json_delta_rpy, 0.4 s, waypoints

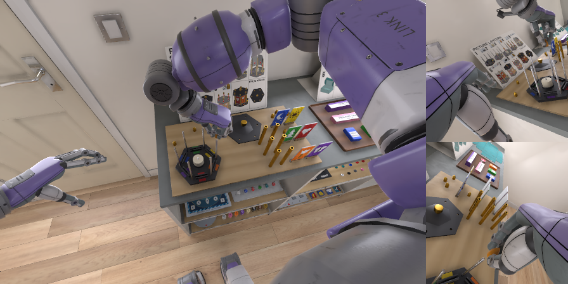R 387 -147 1002, 0 -5 -100, -34 -94 5, 5, tips 15 35 124, 24 56 126, 6 53 125, -10 43 56. L 366 207 993, 12 -45 -88, -67 62 -40, 96, tips 15 12 123, 21 -106 124, 4 -106 125, -13 -107 122. Base. Head -21 55. Camera 98 -25 1402, 54 -20 -82, -35 -94 0

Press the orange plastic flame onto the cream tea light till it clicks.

{"right": {"position": {"x": 11.6, "y": 64.4, "z": -28.0}, "rotation": {"roll": 0.3, "pitch": 0.0, "yaw": -0.2}, "grip": 0.00, "thumb": {"thumb_x": 1.0, "thumb_y": 13.9, "thumb_z": -4.4}, "index": {"index_x": -1.9, "index_y": -8.7, "index_z": -3.2}, "middle": {"middle_x": -0.7, "middle_y": -5.5, "middle_z": -3.3}, "ring": {"ring_x": 0.0, "ring_y": -0.9, "ring_z": 0.4}}, "left": {"position": {"x": -0.1, "y": -0.3, "z": -0.1}, "rotation": {"roll": -0.1, "pitch": 0.0, "yaw": 0.0}}}
